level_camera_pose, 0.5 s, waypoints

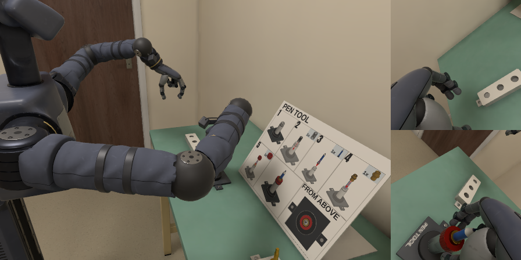R 66 468 791, 0 100 0, -42 0 91, 42, tips 15 18 124, 24 75 126, 6 75 125, -10 40 66, -22 39 60. L -95 348 1065, 0 100 0, -95 0 -30, 50, tips 15 -14 124, 24 -79 126, 6 -79 125, -10 -40 66, -21 -39 59. Base. Camera 564, 0 43 90, 100 -1 0
R517617448500600500458500591042t500500500i500500500m500500500r500500500l500500500 L476587516500600500405500470050t500500500i500500500m500500500r500500500l500500500 B500500500

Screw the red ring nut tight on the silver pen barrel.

R516617448500600500412499547042l501500500 L476587517t500500499m500500501r500500499
